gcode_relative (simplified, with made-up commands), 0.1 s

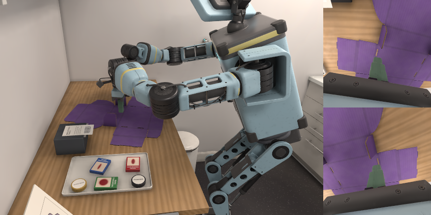R 593 -119 900, 0 7 -100, 1 -100 -7, 0. L 584 115 899, 1 -7 -100, 0 -100 7, 0. Base. Camera 334 1067 1409, 6 -89 -45, -100 -9 4

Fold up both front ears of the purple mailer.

T1 G91 G1 X-20.7 Y-12.6 Z-0.4 A-0.8 B0.4 C-0.1 S0.0
T2 G91 G1 X-20.4 Y12.6 Z0.2 A0.5 B-0.1 C0.1 S0.2
